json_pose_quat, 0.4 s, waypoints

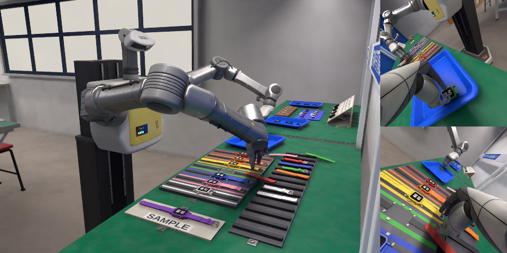R 561 65 46, -1 10 -99, 0 99 10, 29, tips 15 28 134, 25 73 135, 7 73 135, -11 43 71. L 444 543 27, -1 0 -100, 20 98 0, 6, tips 16 -35 134, 17 -66 135, 7 -47 80, -11 -43 71. Base. Camera 851 -955 444, -47 85 -24, 88 48 -1
{"right": {"position": [0.561, 0.065, 0.046], "rotation": [0.005, 0.000, -0.999, -0.051], "gripper": 0.029, "thumb": [0.015, 0.028, 0.134], "index": [0.025, 0.073, 0.135], "middle": [0.007, 0.073, 0.135], "ring": [-0.011, 0.043, 0.071]}, "left": {"position": [0.444, 0.543, 0.027], "rotation": [0.003, -0.103, -0.995, -0.001], "gripper": 0.006, "thumb": [0.016, -0.035, 0.134], "index": [0.017, -0.066, 0.135], "middle": [0.007, -0.047, 0.080], "ring": [-0.011, -0.043, 0.071]}, "base": [0.000, 0.000, 0.000]}

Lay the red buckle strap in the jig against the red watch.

{"right": {"position": [0.629, 0.202, 0.046], "rotation": [-0.001, -0.004, -1.000, -0.017], "thumb": [0.014, 0.028, 0.134], "middle": [0.006, 0.073, 0.135]}, "left": {"position": [0.444, 0.543, 0.024], "rotation": [-0.001, -0.104, -0.995, 0.000], "thumb": [0.015, -0.034, 0.134], "index": [0.016, -0.066, 0.135]}, "base": [0.000, 0.000, 0.001]}
